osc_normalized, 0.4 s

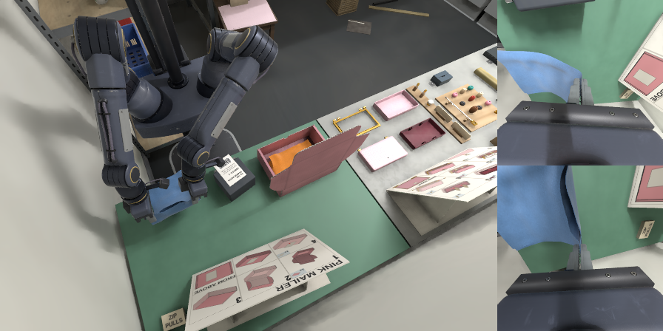R 513 -263 953, 24 -7 -97, 97 -2 25, 2. L 513 -117 951, 19 -28 -94, 98 4 18, 2. Base. Camera 855 -50 1754, -42 17 -89, 42 91 -3

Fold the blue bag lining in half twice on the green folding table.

[0.052, 0.000, 0.015, -0.002, -0.010, 0.003, 0.94, 0.051, 0.004, 0.014, 0.003, -0.008, -0.004, 1.00, 0.000, 0.000, 0.000]
